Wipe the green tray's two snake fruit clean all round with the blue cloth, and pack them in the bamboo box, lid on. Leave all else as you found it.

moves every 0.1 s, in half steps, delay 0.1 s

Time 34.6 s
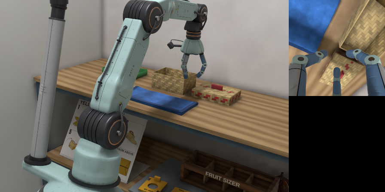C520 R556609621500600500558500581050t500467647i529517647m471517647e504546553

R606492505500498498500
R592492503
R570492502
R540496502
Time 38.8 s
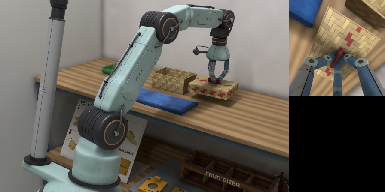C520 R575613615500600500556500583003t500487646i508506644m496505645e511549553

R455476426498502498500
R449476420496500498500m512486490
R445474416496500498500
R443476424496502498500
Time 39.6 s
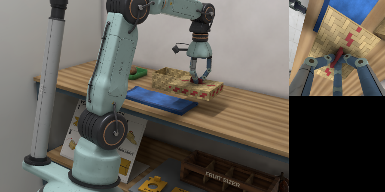C520 R548605589504600496558501581003t500487646i508506644m496505645e485532530

R412510555
R414510557498502502500m511485489
R414510555
R414512555
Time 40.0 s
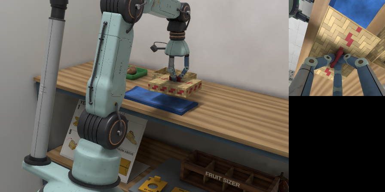C520 R529607600504600494558503581003t500487646i508506644m496505645e484532529

R414512557498500500500
R414512557
R412512557
R414510555
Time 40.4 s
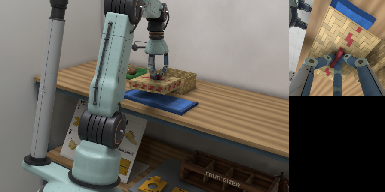C520 R510610612505600492559503581003t500487646i507505644m496505645e485533535

R414512555500502502500
R418516553t501516491m510485490
R436526542500500500500
R460534526
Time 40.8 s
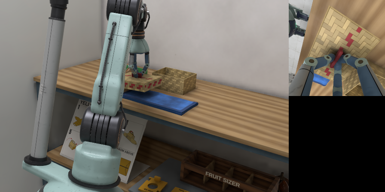C520 R492613624505600492559504581003t500487646i507505644m496505645e485536544

R482534514500500502500t500516492m515489488
R494530504
R500518500
hold
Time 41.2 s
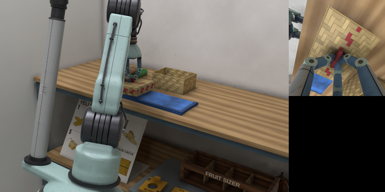C520 R488620626505600491559504581003t500487646i508506644m497505645e484537547

hold
Rt500512494i490493494m511490492
Rt500504498i496498498m504497497
Rt500499500i501501500m499501500
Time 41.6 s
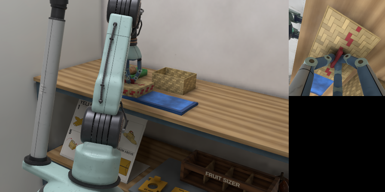C520 R488620626504600492559504581004t500487647i508506644m496506645e484537547

Rt500497500i503501500m497501500
Rt500495500i504502500m496502500
Rt500483499i515508501m480509500
Rt500468499i526514502m467515500
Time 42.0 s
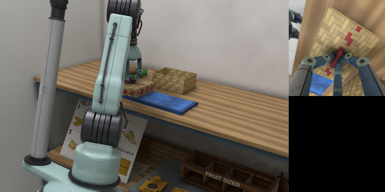C520 R488620626505600492559504581016t500481646i513509644m491509645e484537547

Rt500466498i526514502m469515501
Rt500479499i521511501m480510501
Rt500496500i516508500
R500496502i513507500m497501500
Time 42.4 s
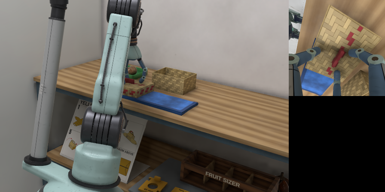C520 R488620626505600492559504581076t500450645i537522646m461523647e484537547

R500470504500498498500t500504501i510505500
R500444510500492498500t500502501i503502501
R498448540502472496500i497498501
R497468574502452494500i495497500
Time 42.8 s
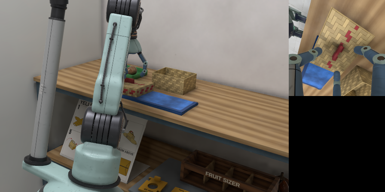C520 R488611630507600493551502586080t500454647i545526647m460523647e484538548

R497490594504440492500
R497502600506434492500
R497504600508432492500
R497506600510432492500
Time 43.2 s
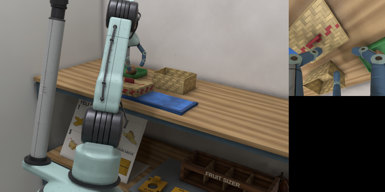C520 R487609651514599502505497600077t500454647i541523646m460523647e482546563

R497506600512434494500
R499504600512434496500
R499504600512432498500
R499506596512434498500
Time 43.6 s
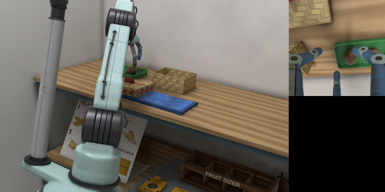C520 R487610673512598516456491589077t500454647i541523646m460523647e480556577

R501504582510446498500
R502504562508460500500
R500502534506478500500
hold
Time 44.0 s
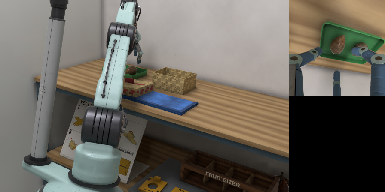C520 R487611687506597524431487571077t500454647i541523646m460523647e480569587

hold
R500500500500500500500
hold
hold
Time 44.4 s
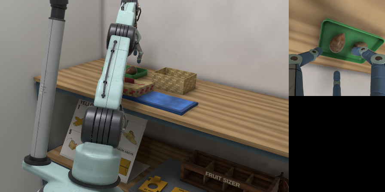C520 R486611687506597524430487571077t500454647i541523646m460523647e480569587

R498522498500502502500t500505500i496498501m504498500
R496546496500506502500
R496552496t500505500i496498500m504497500
R496546498t500505500i496497500m504497500
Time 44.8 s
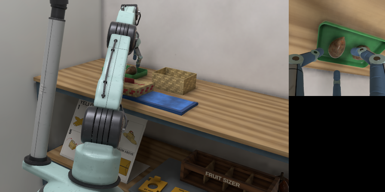C520 R486619687506597524432486572069t500458647i537522647m463521647e481566585

R498538498500502500500t500505500i495497500m504497500
R500530500t500505500m504498500
R500516500t500505500i496498500m505498500
R500506500t500505500i495498500m505498500
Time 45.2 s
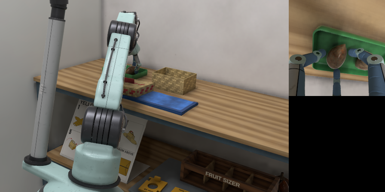C520 R486625686506597524433486573058t500464647i533519647m468518647e481565584

Rt500505500i495498500m505498500
R500500500t500505500i495497500m504497500
Rt500505500i496497500m504497500
Rt500502499i498498499m502498499
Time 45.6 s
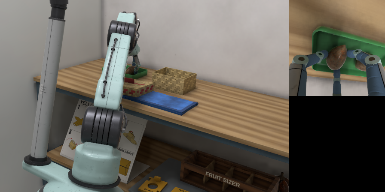C520 R486625686506597524433486573049t500469647i529517647m472517647e481565584

Rt500506498i493495497m508495497
Rt500510496i487492495m513492495
Rt500512496i486492495m514492495
hold
hold
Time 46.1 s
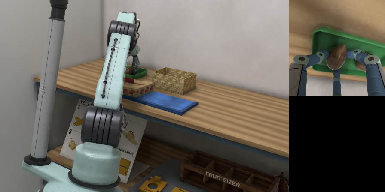C520 R486625686506597524433486573046t500470646i527516646m473516646e481565584

R500494500
R500466500
R502436496
R508420480498498506500
R516420460494496512500
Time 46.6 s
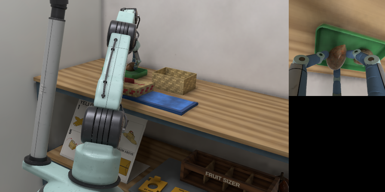C520 R486616686505597524433486573045t500470646i527516646m473516646e481564584

R526436434492492520500
R535458414488490528500
R541474402486488530500
R541488400486488532500
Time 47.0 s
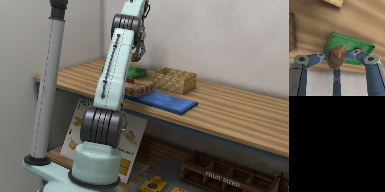C520 R492604670488598517432480570045t500470646i527516646m473516646e489554573

R541496398484488532500
R541500398484488532500
R541502398482488532500
R543504398482488530500
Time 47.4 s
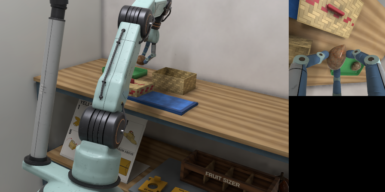C520 R500603648464593504431470566045t500470646i527516646m473516646e495548562

R543508400482488530500
R541514402482488530500
R539524402482488528500
R537538406482488528500
